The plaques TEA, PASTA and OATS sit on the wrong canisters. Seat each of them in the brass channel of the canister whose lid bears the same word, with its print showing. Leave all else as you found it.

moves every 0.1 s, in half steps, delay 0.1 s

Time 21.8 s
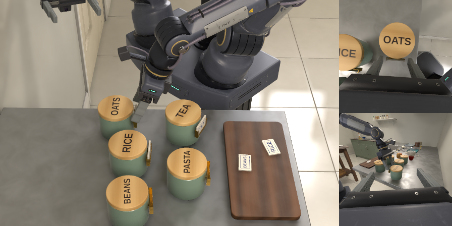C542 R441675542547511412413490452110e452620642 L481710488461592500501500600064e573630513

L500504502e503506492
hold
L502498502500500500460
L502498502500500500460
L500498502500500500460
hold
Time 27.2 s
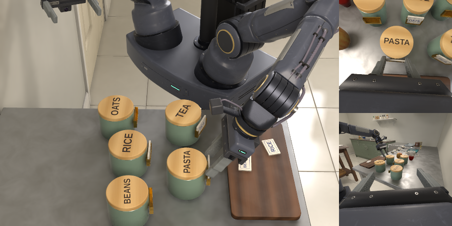C542 R441675542547511412413490452110e452620642 L523708442449586502503500600049e592644507

L500514502
L500510502500500500515
hold
hold
hold
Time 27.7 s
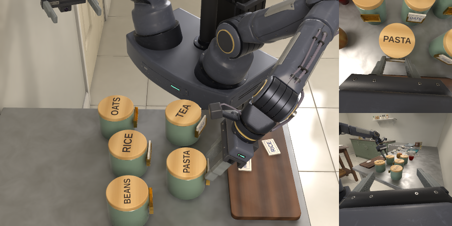C542 R441675542547511412413490452110e452620642 L523711442449586502503500600064e592644507

hold
hold
L500494502
L502478502
L503458504
L501436508498500498500e492478517
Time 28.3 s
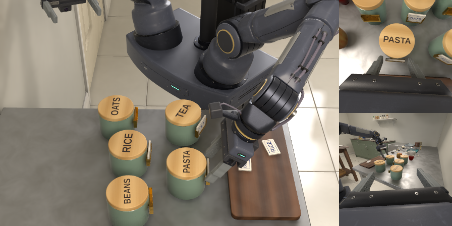C542 R441675542547511412413490452110e452620642 L523708442449586502503500600064e592643508

L492430513499500496500
L461450526499500494500
L428478534499502492500
L411496541501502492500
L413498541501502492500e465496483
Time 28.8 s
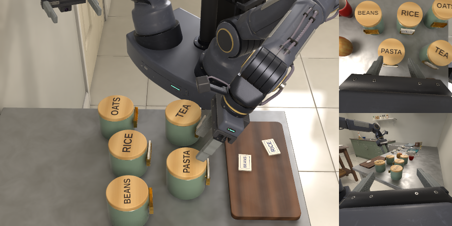C542 R441675542547511412413490452110e452620642 L513697447453588501503500600064e585637510

L416502538499502492500e467500478
L430508532499500494500e471504478
L445516526499500496500
L460522518
L481514509
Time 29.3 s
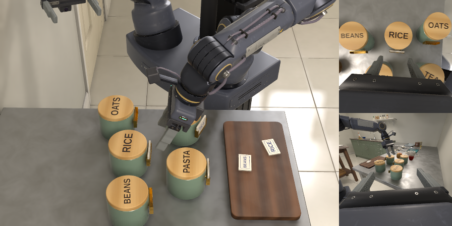C542 R441675542547511412413490452110e452620642 L494700455459591502504500600064e578638505

L495504505500500500500
hold
L500498502
L498500502
L494512501
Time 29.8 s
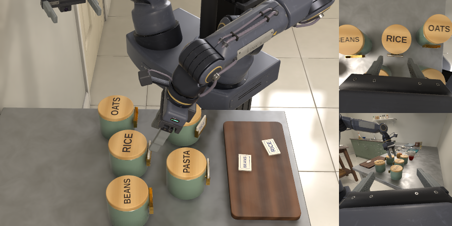C542 R441675542547511412413490452110e452620642 L493701456459591502504500600064e577638504

L488526502
L486534502
L490532503
L496526503
L498522502
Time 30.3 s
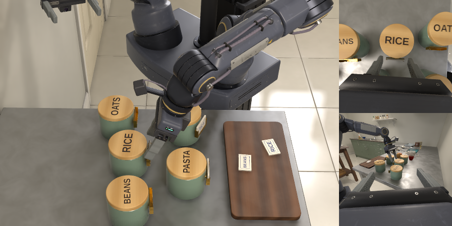C542 R441675542547511412413490452110e452620642 L490709456459591502504500600064e576640501

L500512502
hold
hold
L500498502500500500460
L500498502500500500460
L500498502500500500460
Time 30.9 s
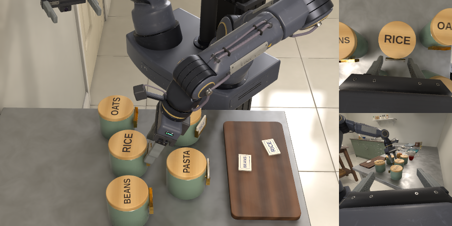C542 R441675542547511412413490452110e452620642 L490711456459591502504500600062e576641500

L502498502500500500460
L500498502500500500490
L500498502500500500490
L500496502500500500490
L502484502
L502472502e503496506
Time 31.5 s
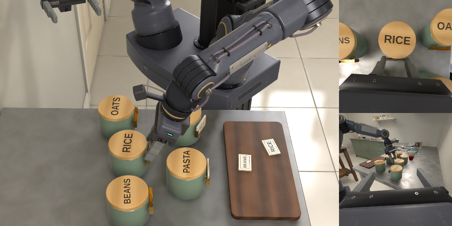C542 R441675542547511412413490452110e452620642 L490710456459591502504499600049e576641501

L502464502e503494506
L502460502e501492510
L509444507e501482520
L512430516e504474532
L504444546500498500500e504466544
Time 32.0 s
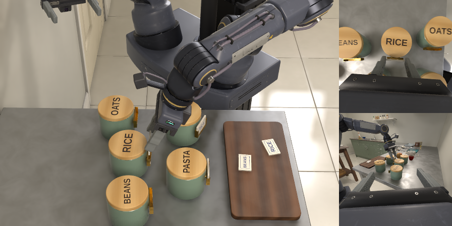C542 R441675542547511412413490452110e452620642 L491699456459591502504500600049e576637505

L489468576500498500500e502460556
L479488596500498500500e499456563
L477496598500498500500e494458561
L478506590500498500500e493468553
L481514577500498500500
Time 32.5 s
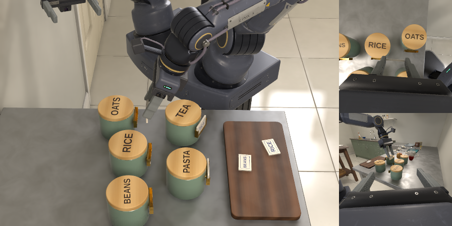C542 R441675543547511412413490452110e452620642 L487693477459591501502500600049e576626521

L486522559
L489526540
L495518521
L499506508
hold
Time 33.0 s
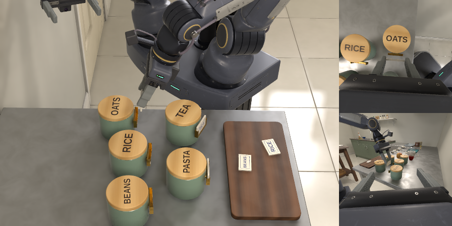C542 R441675542547511412413490452110e452620642 L484699488459591500501500600049e575624524

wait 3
L502500500
hold
hold
L502498502
hold
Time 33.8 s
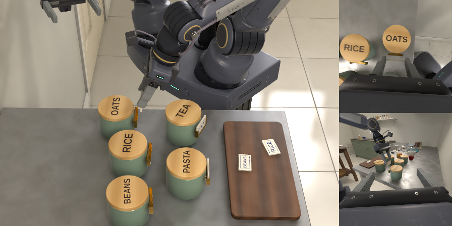C542 R441675542547511412413490452110e452620642 L484699488459591500501500600049e575624524

hold
L492508503
L484516502500498500500
L482520503
L484520502
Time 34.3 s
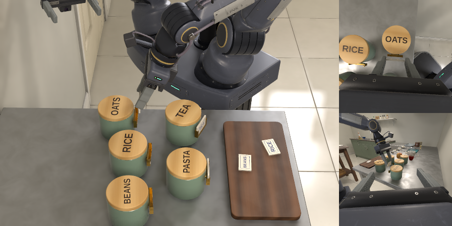C542 R441675542547511412413490452110e452620642 L482701488459591500501500600049e574626519

L492516501
L498514502
L500512502
L500512502
L500512502
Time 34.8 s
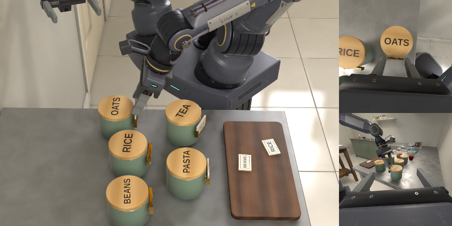C542 R441675543547511412413490452110e452620642 L480705488459591500500500600049e573628516

L502512502
L502508502
hold
hold
hold
